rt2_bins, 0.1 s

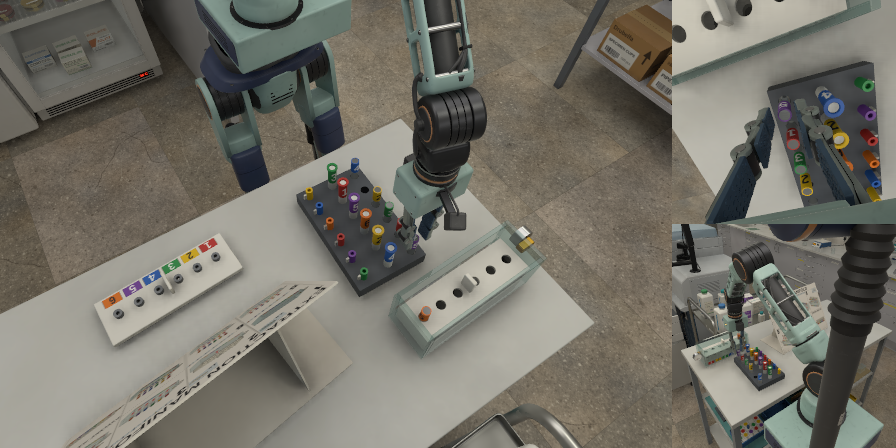R 579 -20 95, 0 0 -100, -5 -100 0, 28. Base. Camera 839 -354 792, -43 28 -86, 54 84 0

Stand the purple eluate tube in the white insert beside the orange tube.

0 128 128 126 128 128 128 234 128 128 128
